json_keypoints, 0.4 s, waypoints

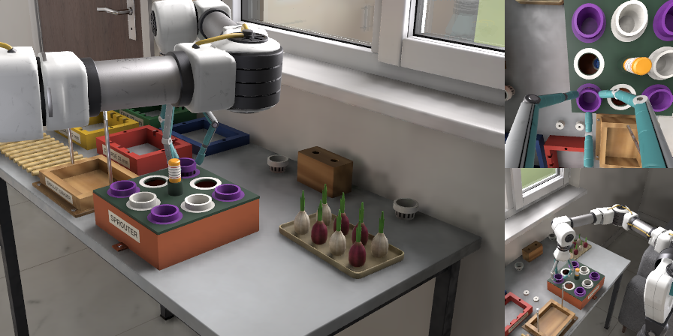R 560 61 101, 7 5 -100, -87 49 -4, 45, tips 0 -30 199, 25 14 199, -25 14 199. Base. Camera -128 -1004 605, 59 72 -38, 78 -63 0
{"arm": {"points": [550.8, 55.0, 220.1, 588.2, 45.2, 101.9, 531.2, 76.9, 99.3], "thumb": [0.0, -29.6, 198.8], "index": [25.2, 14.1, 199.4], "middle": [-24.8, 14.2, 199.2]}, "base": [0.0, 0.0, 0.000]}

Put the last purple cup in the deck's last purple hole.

{"arm": {"points": [550.9, 54.7, 209.1, 590.5, 43.8, 91.1, 529.2, 77.9, 88.2], "thumb": [0.0, -32.5, 199.1], "index": [28.1, 15.7, 199.9], "middle": [-27.6, 15.7, 199.7]}, "base": [0.1, 0.1, 0.000]}
